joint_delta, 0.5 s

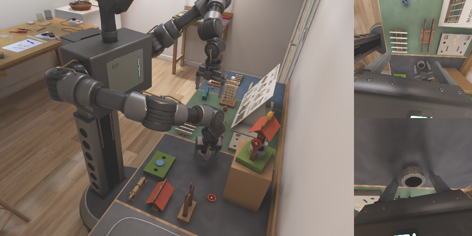R joints 91 -8 -115 67 -53 25 47, 516 90 22, -19 28 -94, -83 -56 0, 80. L joints 138 33 -124 128 -62 27 -90, 420 240 253, 0 0 -100, 100 0 0, 110. Torso joints 745. Base. Camera 809 -685 823, -41 69 -60, 83 55 6

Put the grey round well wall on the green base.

R498499499498501498499467
